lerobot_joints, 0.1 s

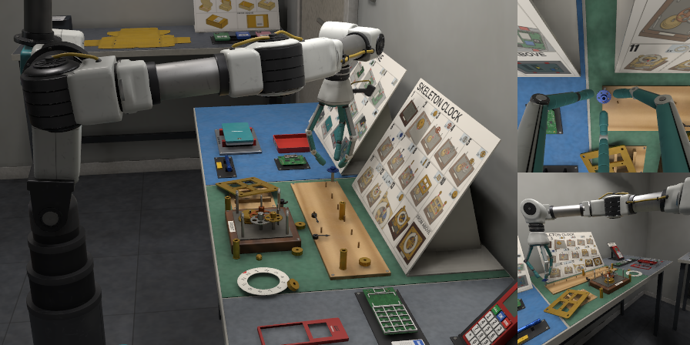R joints 102 4 -99 54 -81 86 -7, 652 92 64, 0 0 -100, -56 -83 0, 38, tips 0 -25 200, 22 12 199, -22 13 199. Torso joints 262. Camera 178 -1413 683, 17 91 -38, 98 -19 -1
{"j1.pos": 101.8, "j2.pos": 4.2, "j3.pos": -98.9, "j4.pos": 54.0, "j5.pos": -81.2, "j6.pos": 85.9, "j7.pos": -7.1, "grip.pos": 22, "thumb_x.pos": 0.0, "thumb_y.pos": -25.5, "thumb_z.pos": 199.6, "index_x.pos": 21.8, "index_y.pos": 12.4, "index_z.pos": 199.2, "middle_x.pos": -21.7, "middle_y.pos": 12.6, "middle_z.pos": 199.2, "t1.pos": 261.6}

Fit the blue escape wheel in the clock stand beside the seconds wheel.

{"j1.pos": 100.4, "j2.pos": 3.6, "j3.pos": -99.6, "j4.pos": 53.2, "j5.pos": -81.8, "j6.pos": 85.2, "j7.pos": -7.7, "grip.pos": 22, "thumb_x.pos": 0.0, "thumb_y.pos": -25.5, "thumb_z.pos": 199.5, "index_x.pos": 22.2, "index_y.pos": 12.2, "index_z.pos": 199.2, "middle_x.pos": -21.8, "middle_y.pos": 12.6, "middle_z.pos": 199.1, "t1.pos": 261.6}
